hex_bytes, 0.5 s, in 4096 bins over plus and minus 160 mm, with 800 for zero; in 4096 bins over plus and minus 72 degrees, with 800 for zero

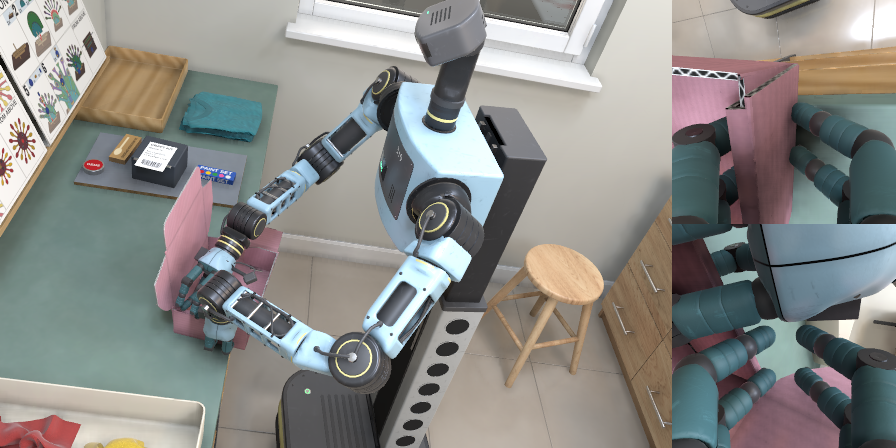R -118 1059 925, -41 49 -77, -24 -87 -43, 14, tips 18 -13 130, 19 16 131, -19 16 131, -19 -14 130. L -43 1135 918, 5 95 31, -15 31 -94, 6, tips 18 12 129, 19 -11 129, -19 -11 129, -19 11 128. Base. Camera 1960, 11 64 76, 98 -18 0

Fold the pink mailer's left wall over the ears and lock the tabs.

7FD7FF7FE800800800AC18077E18028008008008008008008007F38067FC7FE7FC7F9802800F5F8008148038007D18118007D181980082D810800800800
